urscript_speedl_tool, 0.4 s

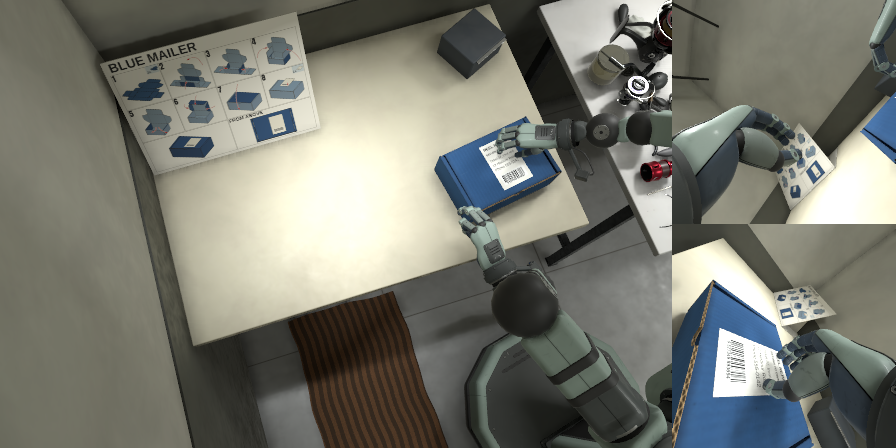R 385 1188 520, -33 94 6, -93 -34 15, 33, tips 12 17 104, 18 63 105, 3 64 105, -11 64 102. L 255 1107 340, -46 56 68, 19 82 -54, 14, tips 13 -26 105, 20 -52 105, 6 -53 105, -8 -34 55. Base. Camera 1291, -1 96 28, 100 1 0

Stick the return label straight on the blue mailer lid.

speedl(in_tool([0.028, 0.044, 0.007, 0.00, 0.00, 0.00]), a=5) # right
rq_move(136) # right
set_thumb([0.000, 0.000, 0.000]) # right
set_index([0.000, 0.000, 0.000]) # right
set_middle([0.000, 0.000, 0.000]) # right
set_ring([0.000, 0.000, 0.000]) # right
speedl(in_tool([-0.001, 0.000, 0.002, 0.00, 0.00, 0.00]), a=5) # left
rq_move(210) # left
set_thumb([0.000, 0.000, 0.000]) # left
set_index([0.000, 0.000, 0.000]) # left
set_middle([0.000, 0.000, 0.000]) # left
set_ring([0.000, 0.000, 0.000]) # left
set_base([0.000, 0.000, 0.000])
